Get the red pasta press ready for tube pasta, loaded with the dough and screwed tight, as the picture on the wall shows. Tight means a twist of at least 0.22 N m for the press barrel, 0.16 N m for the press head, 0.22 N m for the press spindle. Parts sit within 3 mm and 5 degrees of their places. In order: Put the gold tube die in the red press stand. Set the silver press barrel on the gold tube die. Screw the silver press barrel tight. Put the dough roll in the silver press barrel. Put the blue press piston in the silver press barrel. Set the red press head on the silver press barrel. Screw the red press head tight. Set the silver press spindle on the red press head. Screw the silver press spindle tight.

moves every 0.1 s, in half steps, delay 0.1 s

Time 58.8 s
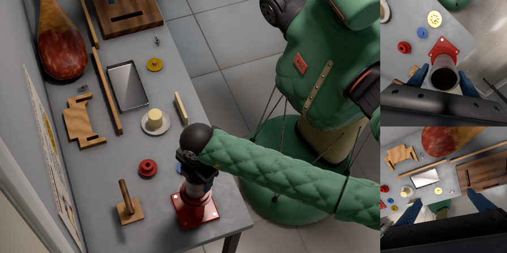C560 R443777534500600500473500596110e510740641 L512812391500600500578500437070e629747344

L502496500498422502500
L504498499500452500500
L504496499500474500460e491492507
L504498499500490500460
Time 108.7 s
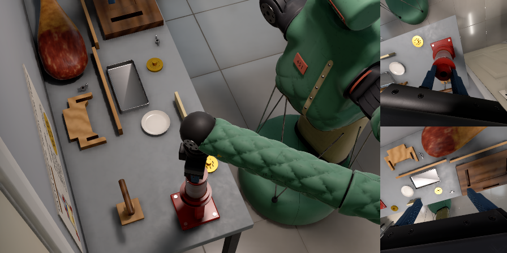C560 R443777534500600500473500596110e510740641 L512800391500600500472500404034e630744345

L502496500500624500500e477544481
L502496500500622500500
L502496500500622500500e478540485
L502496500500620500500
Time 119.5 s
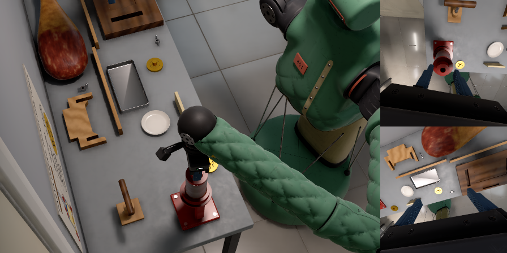C560 R444777534500600500474500596110e510740641 L510792390500600500479500598048e620770336

L435478485500426500500
L429496486500422500500e444478530
L431504484498422500497e446480530
L433508485498422502500e444484530
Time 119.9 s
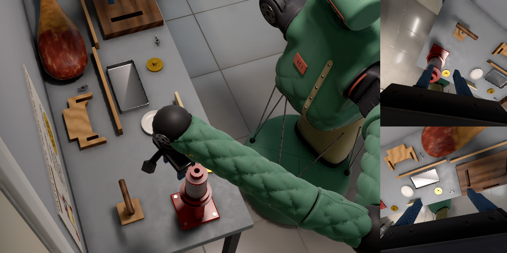C560 R443778534500600500473500596110e510740641 L496789388500600501433500575048e611765341

L431516486498422502500e442494529
L431528486500422502500e440500529
L429540484500420500500e438506529
L431554484500420500500e435514528
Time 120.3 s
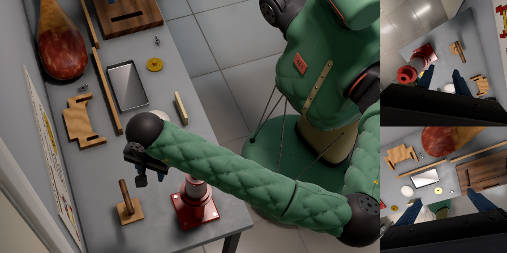C560 R444777534500600500473500596110e510740641 L481793385500600500404500528045e601762347

L431568486498424502500e437522525
L444580488498436502500e446532518
L458584492500450502500e453540511
L477574493500470502500e466536505
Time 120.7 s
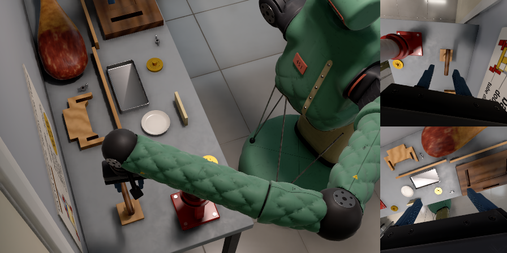C560 R443778534500600500473500596110e510740641 L467808382500600500403500478045e591764351

L489562496500484502500e476532501
L498548498
L500536500500496500500
L502526500
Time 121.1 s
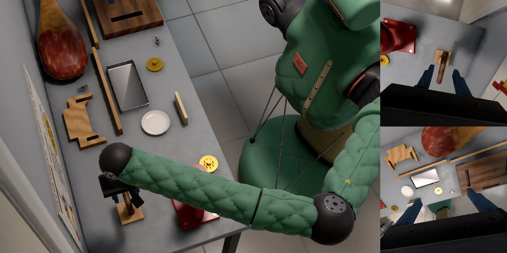C560 R444777534500600500473500596110e510740641 L464821381500600500406500467045e588770350

L502522500
L504512499
hold
hold
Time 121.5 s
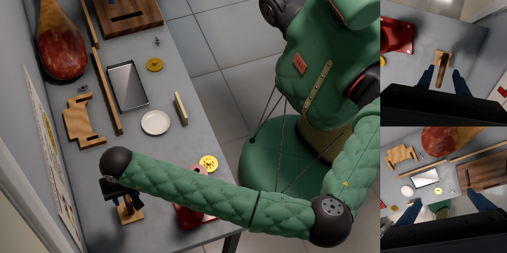C560 R443777534500600500474500596110e510740641 L464825382500600500406500466045e588773350

hold
hold
L498506512
L495516523
L496526525e475512512
